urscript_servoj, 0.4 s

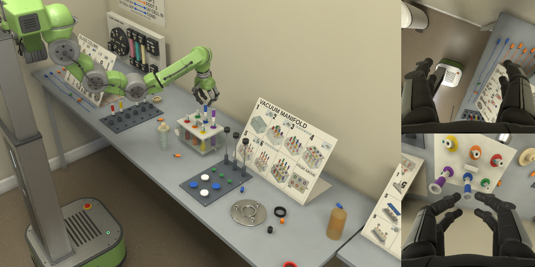R joints 21 33 21 62 137 135 2, 635 -369 221, 20 7 -98, -33 94 0, 25, tips 19 -21 146, 18 20 147, -18 20 147, -18 -20 146. L joints 85 10 77 28 114 156 -133, 122 686 285, 0 -1 -100, 95 32 0, 126, tips 18 74 147, 18 -74 147, -18 -74 147, -18 74 147. Torso joints 791. Base. Camera -418 -1652 1204, 51 64 -58, 78 -62 0
servoj([0.3602, 0.5698, 0.3728, 1.0833, 2.3989, 2.3615, 0.0381]) # right
rq_move(205) # right
set_thumb([0.019, -0.021, 0.146]) # right
set_index([0.018, 0.020, 0.147]) # right
set_middle([-0.018, 0.020, 0.147]) # right
set_ring([-0.018, -0.020, 0.146]) # right
servoj([1.4905, 0.1798, 1.3385, 0.4947, 1.9810, 2.7142, -2.3226]) # left
rq_move(0) # left
set_thumb([0.018, 0.074, 0.147]) # left
set_index([0.018, -0.074, 0.147]) # left
set_middle([-0.018, -0.074, 0.147]) # left
set_ring([-0.018, 0.074, 0.147]) # left
set_torso([0.791])
set_base([0.000, 0.000, 0.0000])

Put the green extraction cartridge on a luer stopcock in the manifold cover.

servoj([0.2771, 0.5013, 0.5075, 1.1239, 2.2417, 2.5567, -0.0172]) # right
servoj([1.4903, 0.1815, 1.3367, 0.4945, 1.9813, 2.7137, -2.3220]) # left
set_base([0.000, 0.000, -0.0001])
